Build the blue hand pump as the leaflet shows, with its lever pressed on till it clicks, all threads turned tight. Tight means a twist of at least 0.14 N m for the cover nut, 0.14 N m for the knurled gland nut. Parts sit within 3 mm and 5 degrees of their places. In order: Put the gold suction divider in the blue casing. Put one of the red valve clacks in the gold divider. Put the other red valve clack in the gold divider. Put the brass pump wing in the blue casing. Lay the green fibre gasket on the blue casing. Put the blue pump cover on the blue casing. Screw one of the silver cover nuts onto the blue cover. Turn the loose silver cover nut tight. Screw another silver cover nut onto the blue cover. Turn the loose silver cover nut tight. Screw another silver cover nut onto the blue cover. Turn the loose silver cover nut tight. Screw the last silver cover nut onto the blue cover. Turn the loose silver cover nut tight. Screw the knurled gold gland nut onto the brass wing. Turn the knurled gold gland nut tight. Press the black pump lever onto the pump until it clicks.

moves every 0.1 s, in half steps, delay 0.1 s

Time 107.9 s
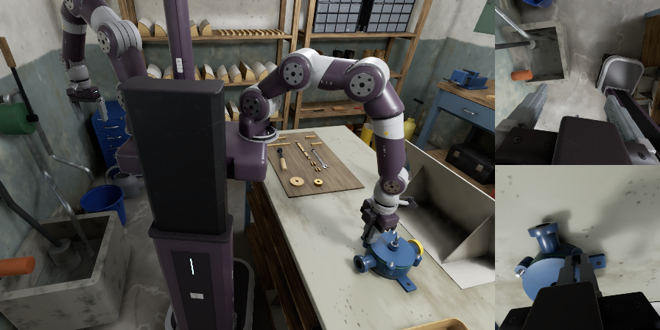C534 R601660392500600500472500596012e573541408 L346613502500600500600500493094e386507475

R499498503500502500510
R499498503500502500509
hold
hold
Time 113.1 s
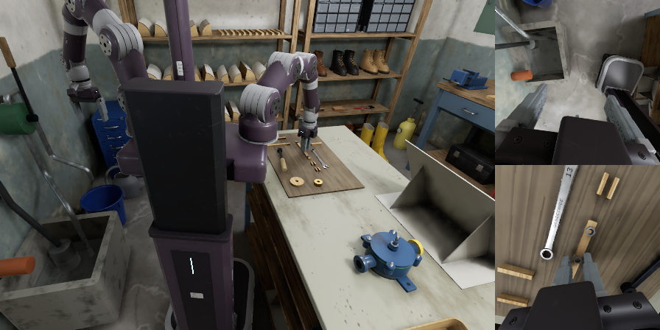C534 R579670542500600500426500433021e556557507 L346613503500600500600500493094e387508475

hold
hold
R500498500
hold
R499500498500500500479
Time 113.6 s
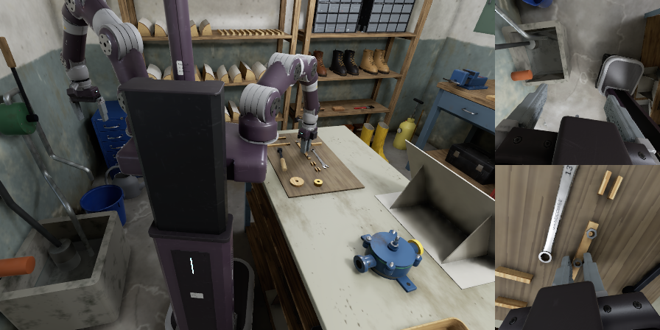C534 R579672542500600500426500433021e556559507 L346613503500600500600500493094e387508475

R501498497
hold
hold
hold
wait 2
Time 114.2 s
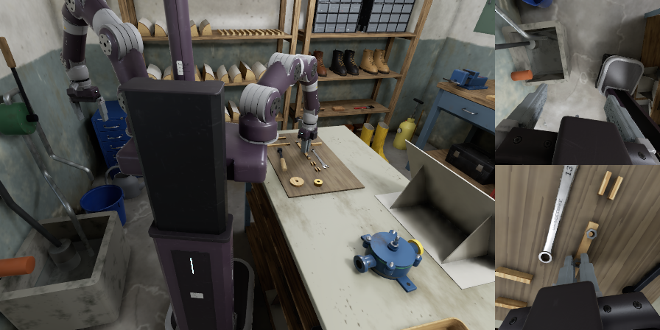C534 R579672542500600500426500433012e556559507 L346613503500600500600500493094e387508475

hold
R499486498
R501468497
R504446491500496500500
R507434477500488500500
R520444439500466500500
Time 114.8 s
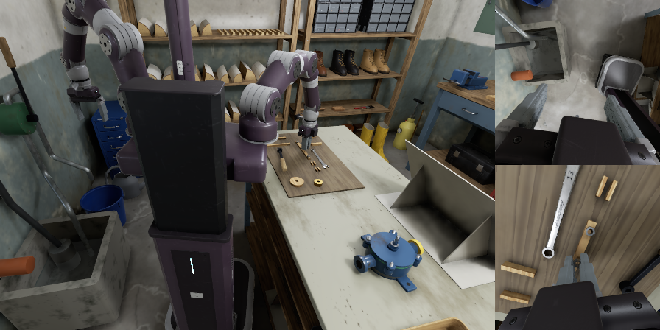C534 R579666542500600500426500432012e556554506 L346613503500600500600500493094e387508475

R534462401498446501500
R543478377498434501500
R546484370497430499500
R545488369497428499500
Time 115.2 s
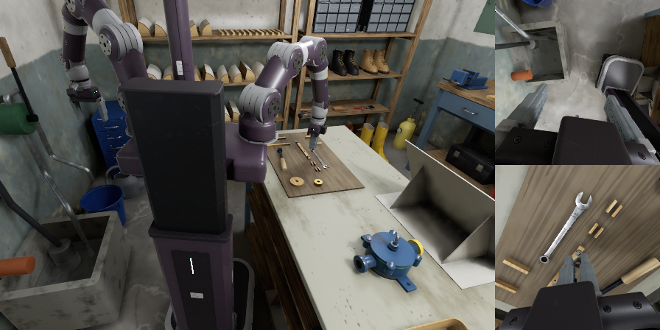C534 R585657525500600501453501412012e560542495 L346613503500600500600500493094e387508475

R545488369497428499500
R545488369497428499500
R544488367497428499500
R544490367497426499500
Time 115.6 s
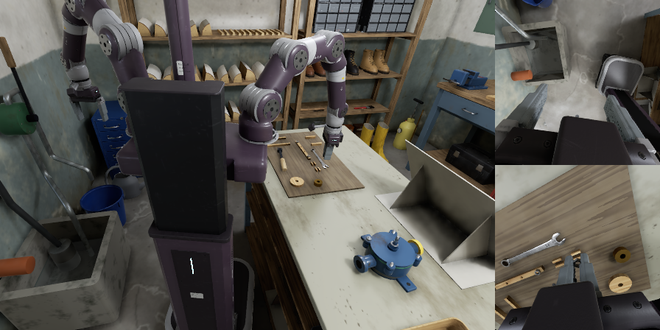C534 R595655498500600501503501400012e568536479 L346613503500600500600500493094e387508475

R543490365496426500500
R542488366495428499500
R542488366496428498500
R539488365497428499500
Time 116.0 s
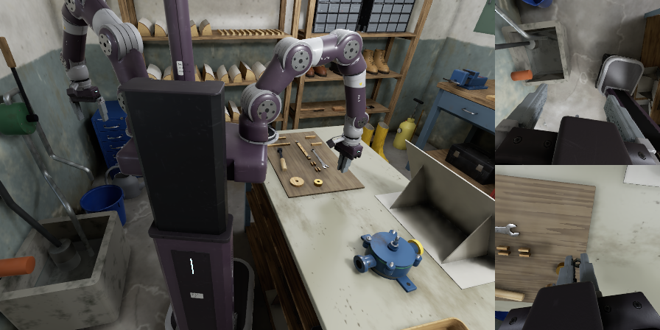C534 R604653471500600501553501415012e574533462 L346613503500600500600500493094e387508475

R538488364497428499500
R538488364497428499500
R537488366496426500500
R537488366496426500500
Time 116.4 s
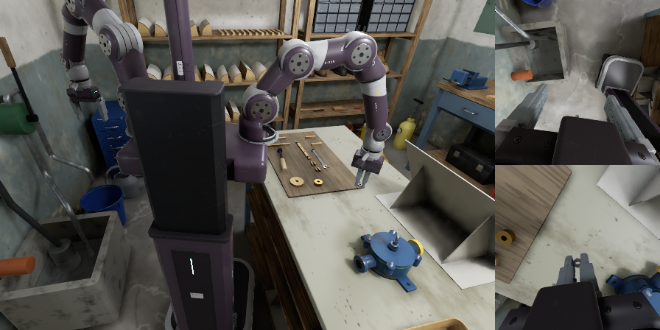C534 R612650444500600502588501452012e577533443 L346613503500600500600500493094e387508475

R536488365497428499500
R536488365497428499500
R536488365497428499500
R536488365497428499500
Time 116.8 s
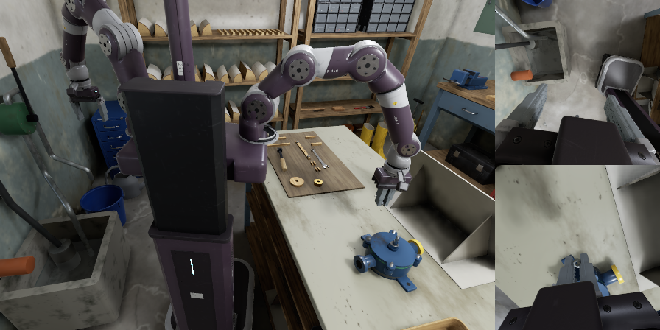C534 R620648417499600501600500503012e578536427 L346613502500600500600500493094e387508475

R535488367497428499500
R534488373497430499500
R531494384497436499500
R523512410497452499500
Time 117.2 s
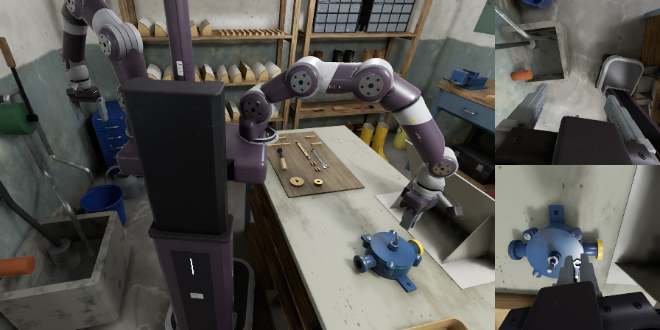C534 R627646390499600501586500552012e579544412 L346613502500600500600500493094e387508475

R515532440499468498500
R509544469499482498500
R505546488
R501530497
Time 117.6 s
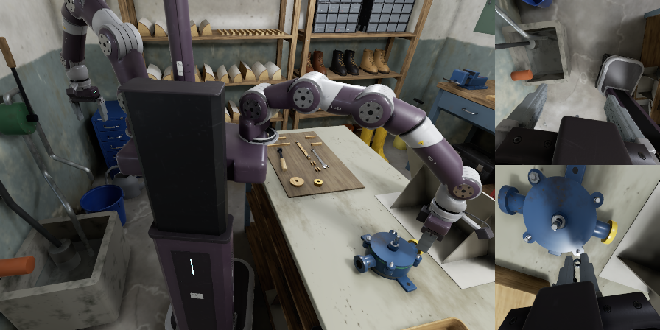C534 R631651376499600501569500572012e580557405 L346613502500600500600500493094e387508475

hold
hold
hold
R498500501
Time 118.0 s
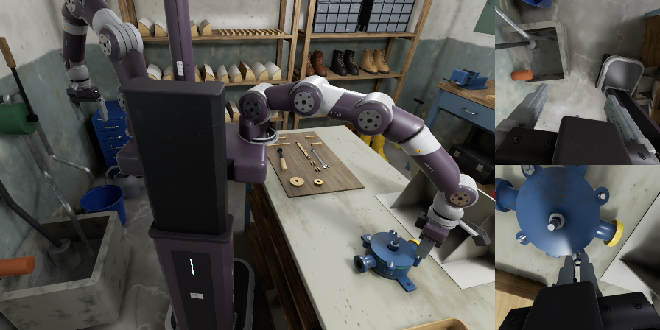C534 R631655375500600501569500573012e581561404 L346613502500600500600500493094e387508475

hold
R499502503
R500504504
R499508505
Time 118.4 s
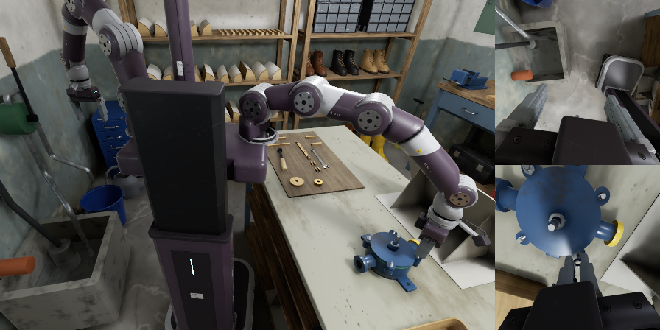C534 R631655375500600501569500573012e581561404 L346613502500600500600500493094e387508475

R499508503
R499510503
R499510503
R498510501497500499500
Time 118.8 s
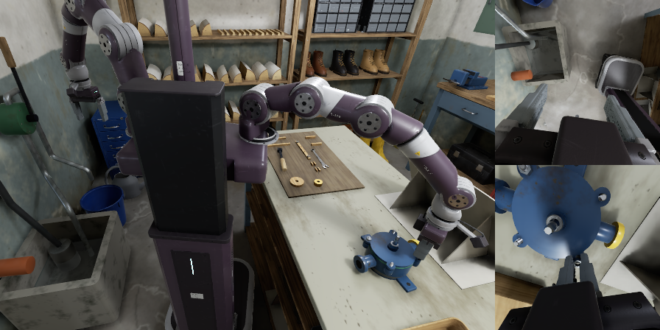C534 R631657376500600501569500573012e581563404 L346613502500600500600500493094e387508475

R498508501
R498506501
hold
hold
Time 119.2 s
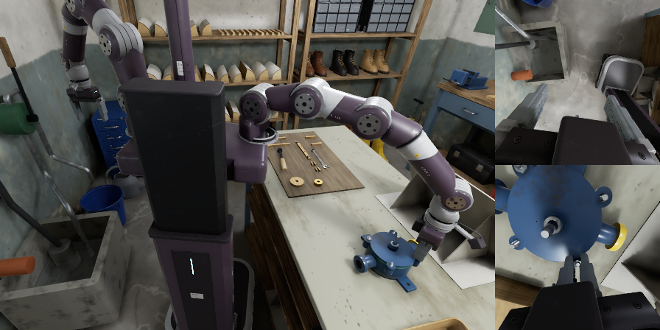C534 R631659376500600500569500573012e581564405 L346613502500600500600500493094e387508475

R498502501500500500500
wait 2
R498502501500550500500
R498502501500600500500
R498502501499622498500
